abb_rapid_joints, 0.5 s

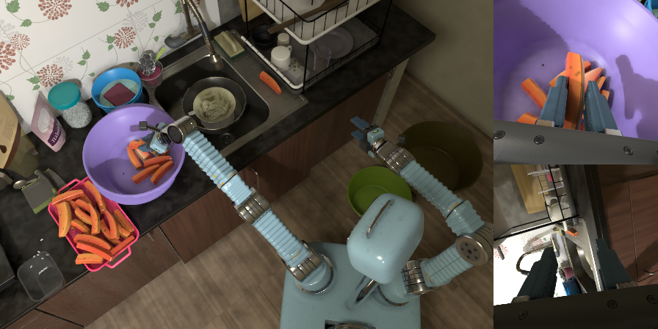R joints -107 5 -66 108 -34 15 -64, 484 70 111, 75 56 -35, -29 -20 -93, 50. L joints 45 11 -2 45 -40 66 -148, 317 788 127, 8 75 -66, 99 -11 -1, 25. Torso joints 241. Camera -379 251 1370, 47 12 -88, 15 -99 -6
T_ROB_R: MoveAbsJ [-107.1,5.0,-65.8,108.1,-34.1,15.3,-64.3], vmax, fine, tool0;
T_ROB_R: g_MoveTo 49.8;
T_ROB_L: MoveAbsJ [44.9,10.9,-1.6,44.9,-39.6,66.4,-147.9], vmax, fine, tool0;
T_ROB_L: g_MoveTo 25.0;
Set_torso [241.1];

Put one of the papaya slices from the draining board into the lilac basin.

T_ROB_R: MoveAbsJ [-107.1,5.0,-65.9,108.1,-34.2,15.4,-64.2], vmax, fine, tool0;
T_ROB_L: MoveAbsJ [49.7,14.2,-2.7,49.5,-34.1,60.7,-147.8], vmax, fine, tool0;
T_ROB_L: g_MoveTo 24.0;
